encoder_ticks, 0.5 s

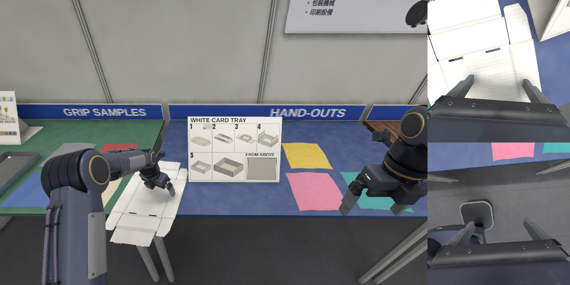R joints -6 -7 -13 96 -22 88 -7, 330 -360 1113, 0 0 -100, 0 -100 0, 110. L joints 0 54 -9 71 -9 42 -26, 634 230 817, 20 -10 -97, -43 -90 0, 110. Torso joints 483. Base. Camera 59 -1 1510, 80 0 -61, 0 -100 0
1982,1967,1897,3143,1803,3051,1966,110,2052,2667,1951,2855,1943,2529,1753,110,483,0,0,2048

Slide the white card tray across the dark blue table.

1982,1968,1897,3142,1803,3051,1966,110,2031,2622,1922,2965,1940,2471,1806,110,482,0,0,2048
